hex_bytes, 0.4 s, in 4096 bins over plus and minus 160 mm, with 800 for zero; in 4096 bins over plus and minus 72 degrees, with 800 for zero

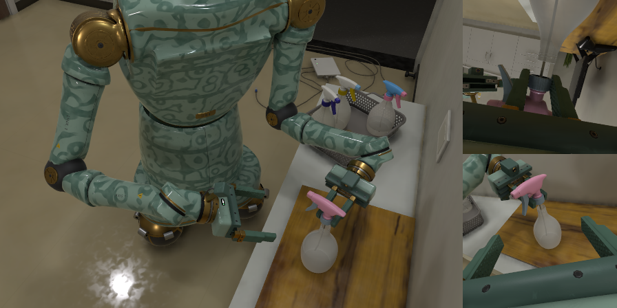R 78 736 573, 93 34 14, 14 0 -99, 110. L 232 778 599, -62 36 -70, 76 2 -65, 29. Camera 959, 1 69 72, 100 -1 0

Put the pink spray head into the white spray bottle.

80080080080080080000086F80682E800800800CFF
